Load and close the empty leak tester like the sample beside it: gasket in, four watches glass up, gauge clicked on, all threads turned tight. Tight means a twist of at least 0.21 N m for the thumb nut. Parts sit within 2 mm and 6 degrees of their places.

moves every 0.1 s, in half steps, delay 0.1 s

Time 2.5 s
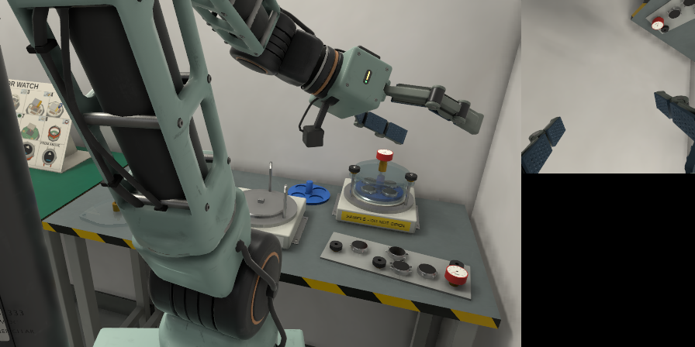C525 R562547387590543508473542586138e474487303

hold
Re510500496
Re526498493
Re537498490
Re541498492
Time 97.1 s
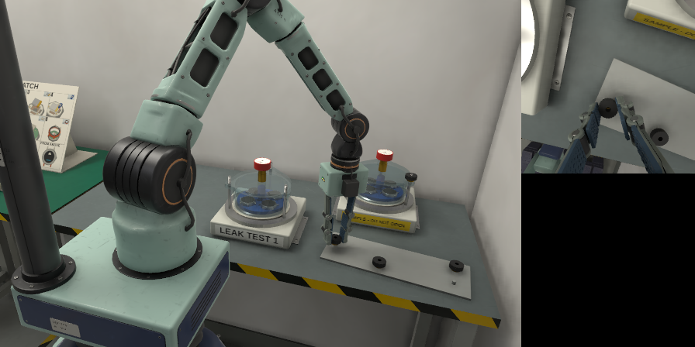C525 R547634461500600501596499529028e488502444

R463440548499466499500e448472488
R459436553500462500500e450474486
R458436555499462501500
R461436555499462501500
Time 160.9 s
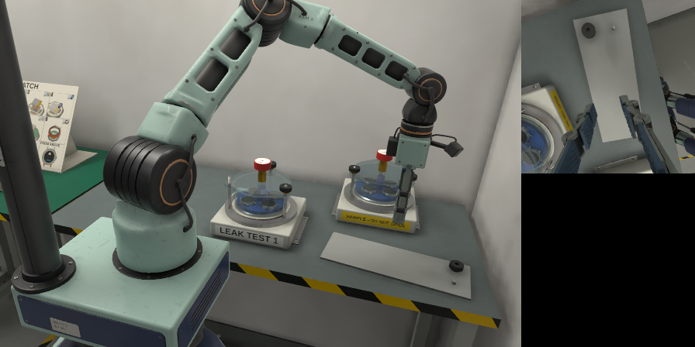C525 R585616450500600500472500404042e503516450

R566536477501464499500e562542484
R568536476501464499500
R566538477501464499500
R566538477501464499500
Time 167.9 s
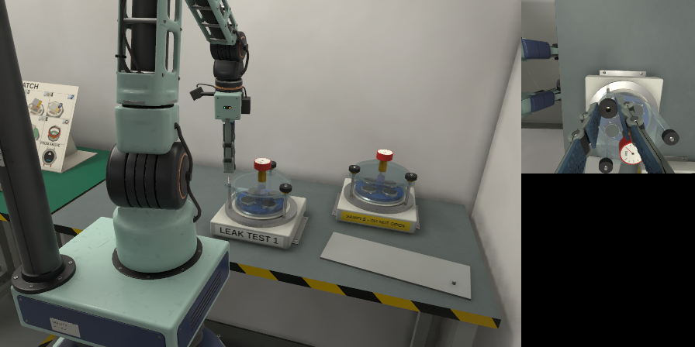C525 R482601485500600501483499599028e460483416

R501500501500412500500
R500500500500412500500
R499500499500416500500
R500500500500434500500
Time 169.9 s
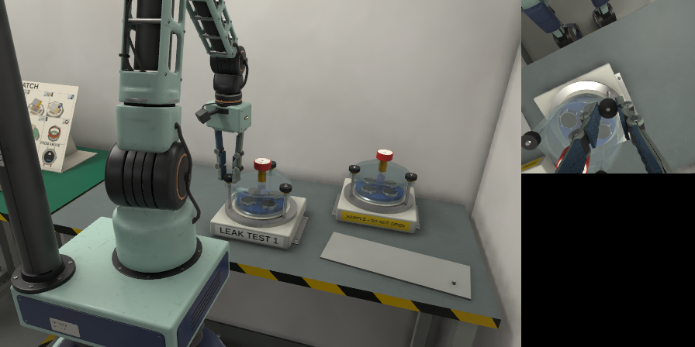C525 R482609485500600501410500544028e462484420

R500502500500564500500
R500502500500586500500
R500502500500598500500
R500502500500604500500
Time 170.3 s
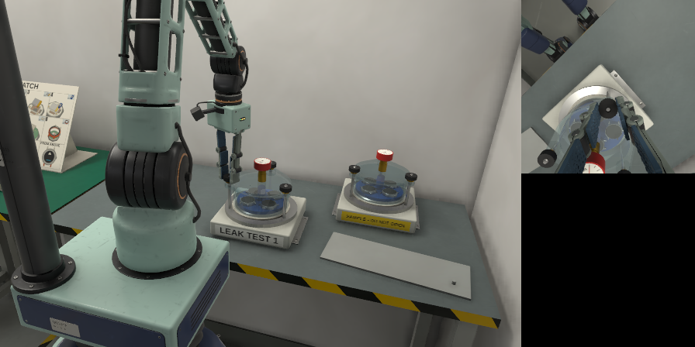C525 R482609485500600501441499581028e461484421

R500502500500606500500
R500502500500606500500
R500502500500604500500
R500502500500606500500
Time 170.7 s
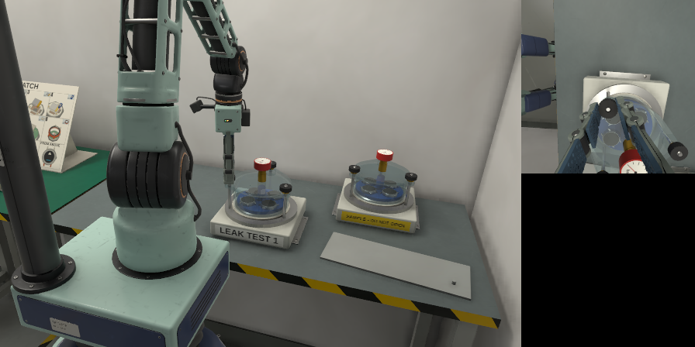C525 R482609485500600501524499597028e459484421

R500502500500606500500e484502504
R500502500500604500500
R500502500500604500500
R500502500500606500500
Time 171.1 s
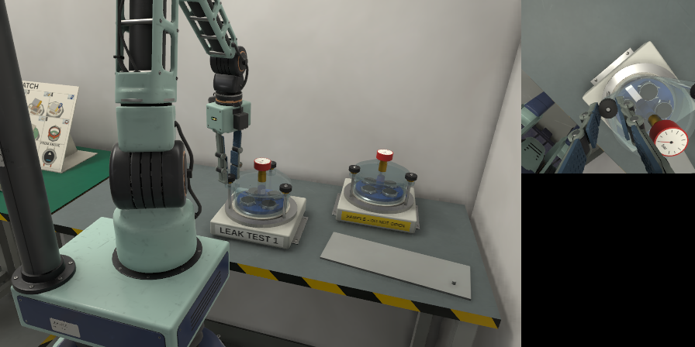C525 R482609485500600501580500560028e457485422

R500502500500604500500
R500502500500606500500
R500502500500604500500
R500502500500604500500
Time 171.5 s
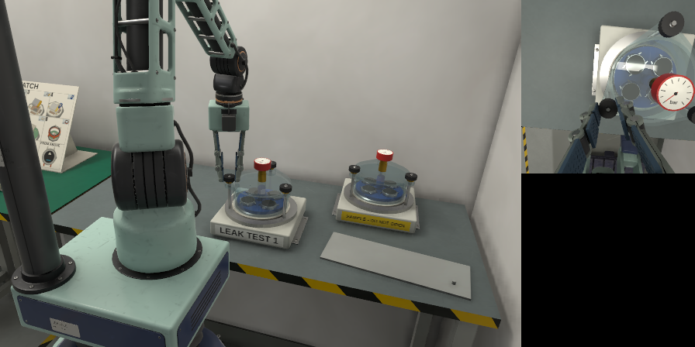C525 R482609485500600501599500487028e455485422

R500502500500604500500
R500502500500606500500e478504509
R500502500500606500500
R500502500500606500500
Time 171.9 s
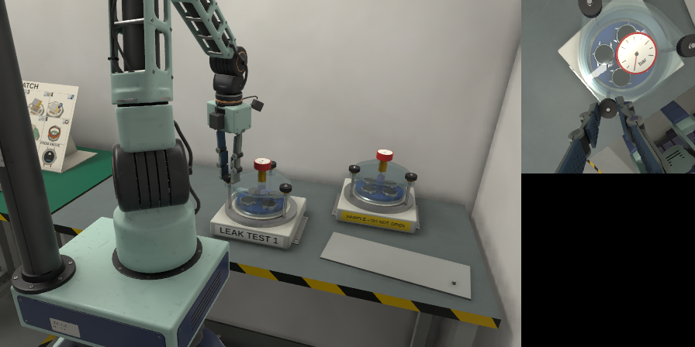C525 R482610485500600501562501422028e451485424

R500502500500606500500
R500502500500604500500
R500502500500604500500
R500502500500604500500
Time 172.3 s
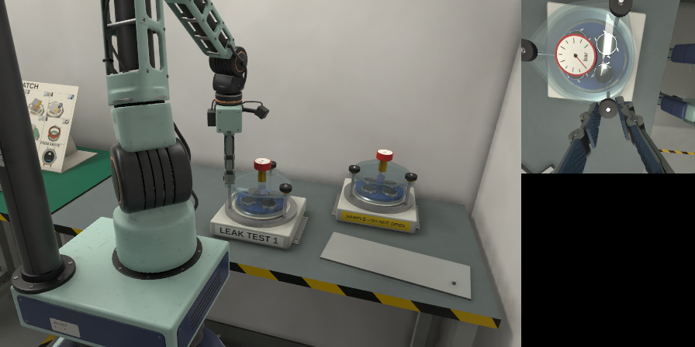C525 R482610485500600501480501402028e447486425

R500502500500606500500
R500502500500604500500e465512515
R500502500500604500500
R500502500500606500500
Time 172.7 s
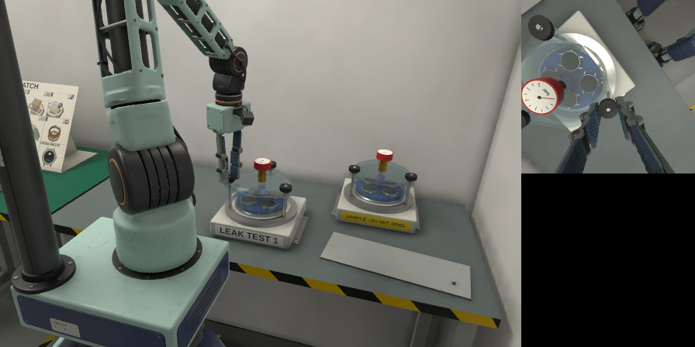C525 R482610485500600501417500445028e440488428

R500502500500604500500
R500502500500604500500
R500502500500606500500
R500502500500606500500
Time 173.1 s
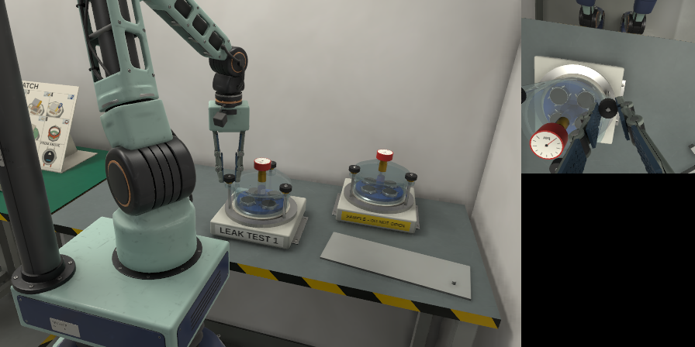C525 R482610485499600501400499509028e432492431

R500502500500600500500e428548536
R500502500500576500500e425556539
R500502500500548500510e445548532
R500502500500524500508
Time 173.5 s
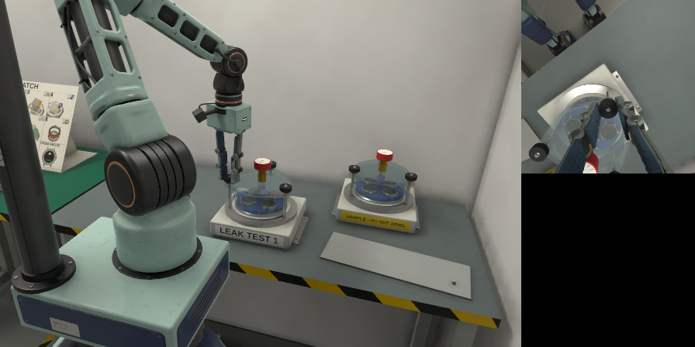C525 R482610485499600501428499569032e418502438

hold
hold
hold
hold
R501498501500468500500
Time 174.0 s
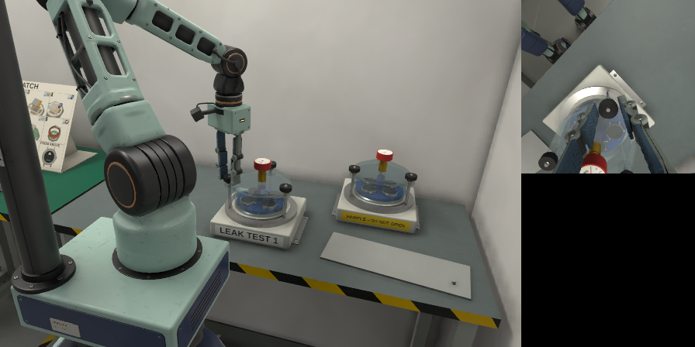C525 R482610485499600501430499571036e417503439

R501498501500436500500
R501498501500416500500
R500500500500404500500
R500500500500398500500
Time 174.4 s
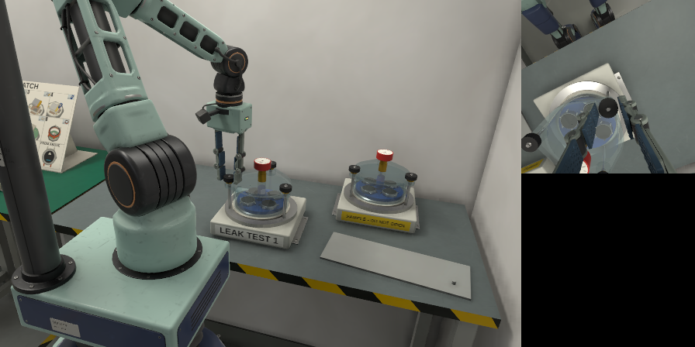C525 R482610485499600500404499529036e425496435

R500500500500396500500
R500498500500396500500
R500498500500398500500
R500500500500398500500e538482482
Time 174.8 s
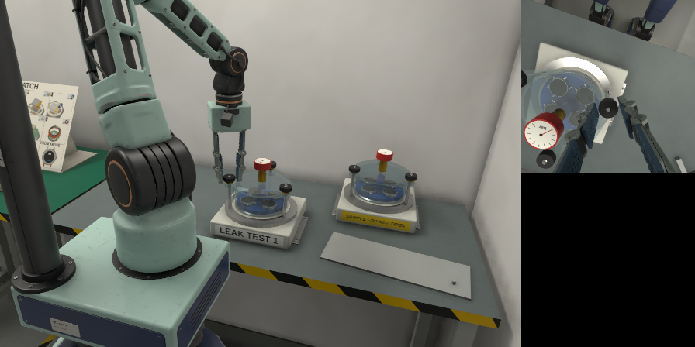C525 R482610485499600500416500445036e436490430

R499500501501398501500
R500500500500398500500
R501500499500398500500
R500500500500396500500
